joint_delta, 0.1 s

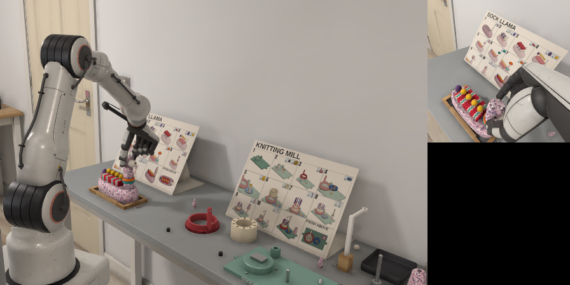R joints -6 18 105 27 26 -22, 695 167 996, -4 33 -94, 100 2 -3, 32, tips 22 29 176, 22 103 178, 8 61 105, -14 58 92, -31 57 82. Torso joints 520. Base. Camera -669 -732 1552, 89 36 -29, 39 -92 3

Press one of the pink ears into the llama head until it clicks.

R500500500500500500501t500500500i500499500m500500500r500499501l500500501
